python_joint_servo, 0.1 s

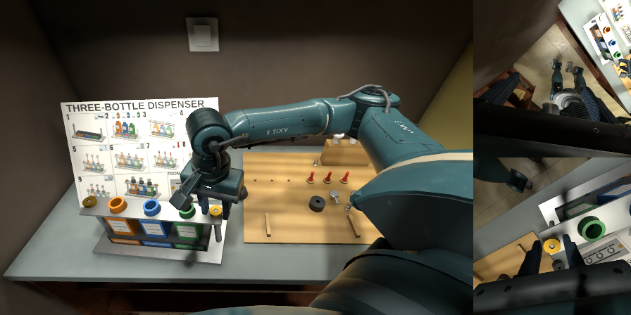R joints 75 51 -81 126 -100 93 125, 357 -176 139, 1 0 -100, 78 63 1, 37. L joints -10 141 49 89 -36 111 -142, 331 253 542, 0 0 -100, 0 -100 0, 110. Torso joints 459. Base. Head -35 41. Camera 98 -48 544, 61 -43 -66, -58 -82 0
right.servo_j([1.307, 0.892, -1.410, 2.198, -1.737, 1.627, 2.181])
right.gripper.move(0.037)
left.servo_j([-0.182, 2.458, 0.853, 1.558, -0.623, 1.938, -2.476])
left.gripper.move(0.110)
torso.move(0.459)
base.move(0.000, 0.000, 0.000)
head.move(-0.614, 0.721)

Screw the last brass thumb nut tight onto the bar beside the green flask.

right.servo_j([1.322, 0.888, -1.426, 2.194, -1.729, 1.626, 1.662])
left.servo_j([-0.182, 2.458, 0.853, 1.557, -0.623, 1.939, -2.476])
head.move(-0.611, 0.720)
